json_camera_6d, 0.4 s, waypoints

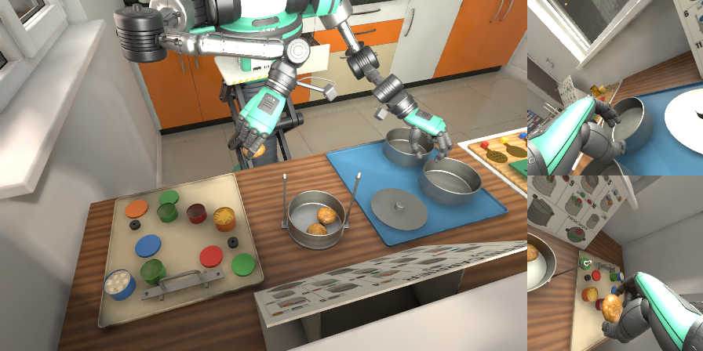R -23 -64 651, -33 57 75, -37 65 -66, 30, tips 15 15 124, 16 77 125, 6 44 72, -10 40 65, -21 39 58. L 464 -55 783, 30 81 50, -73 -15 67, 30, tips 15 -24 124, 24 -69 125, 6 -70 125, -10 -40 66, -21 -39 59. Base. Camera 624, -5 -71 -70
{"right": {"position": [-0.023, -0.064, 0.651], "rotation": [0.867, 0.498, 0.001, -0.374, 0.653, -0.658], "gripper": 0.030, "thumb": [0.015, 0.015, 0.124], "index": [0.016, 0.077, 0.125], "middle": [0.006, 0.044, 0.072], "ring": [-0.010, 0.040, 0.065], "little": [-0.021, 0.039, 0.058]}, "left": {"position": [0.464, -0.055, 0.783], "rotation": [-0.620, 0.566, -0.544, -0.726, -0.150, 0.671], "gripper": 0.030, "thumb": [0.015, -0.024, 0.124], "index": [0.024, -0.069, 0.125], "middle": [0.006, -0.070, 0.125], "ring": [-0.010, -0.040, 0.066], "little": [-0.021, -0.039, 0.059]}, "base": [0.000, 0.000, 0.000]}

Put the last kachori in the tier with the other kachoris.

{"right": {"position": [0.057, -0.045, 0.613], "rotation": [0.878, 0.478, 0.006, -0.354, 0.658, -0.665], "gripper": 0.028, "thumb": [0.015, 0.017, 0.124], "index": [0.016, 0.076, 0.126], "middle": [0.006, 0.044, 0.072], "ring": [-0.010, 0.040, 0.065], "little": [-0.021, 0.039, 0.058]}, "left": {"position": [0.465, -0.056, 0.781], "rotation": [-0.620, 0.565, -0.544, -0.726, -0.151, 0.671], "gripper": 0.031, "thumb": [0.015, -0.024, 0.124], "index": [0.024, -0.070, 0.125], "middle": [0.006, -0.070, 0.125], "ring": [-0.010, -0.040, 0.066], "little": [-0.021, -0.038, 0.059]}, "base": [0.000, 0.000, 0.001]}
